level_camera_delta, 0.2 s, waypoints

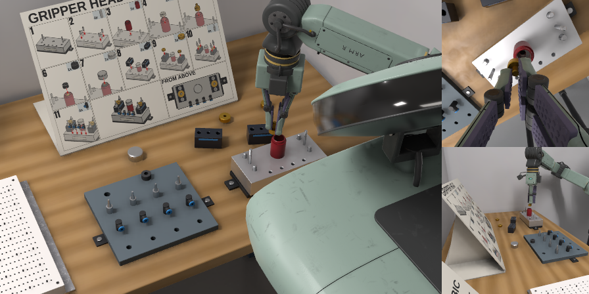R 129 928 1072, -1 100 0, 99 1 -15, 7. Base. Camera 1070, 2 68 73, 100 -3 0

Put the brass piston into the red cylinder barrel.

R512510503500500499493 B500500500
